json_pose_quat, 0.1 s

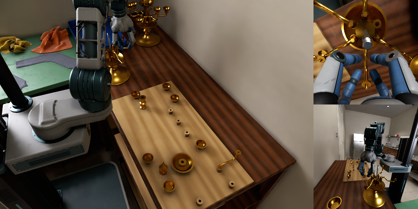R 436 382 194, 6 1 -100, 87 49 5, 34, tips 0 -26 158, 27 0 158, 0 26 157, -27 0 158. Base. Camera 223 -656 853, 24 65 -72, 94 -35 -1
{"arm": {"position": [0.436, 0.382, 0.194], "rotation": [0.021, 0.506, 0.862, 0.019], "gripper": 0.034, "thumb": [0.000, -0.026, 0.158], "index": [0.027, 0.000, 0.158], "middle": [0.000, 0.026, 0.157], "ring": [-0.027, 0.000, 0.158]}, "base": [0.000, 0.000, 0.000]}

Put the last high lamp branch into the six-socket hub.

{"arm": {"position": [0.436, 0.382, 0.225], "rotation": [0.021, 0.506, 0.862, 0.018], "index": [0.027, 0.000, 0.157]}}
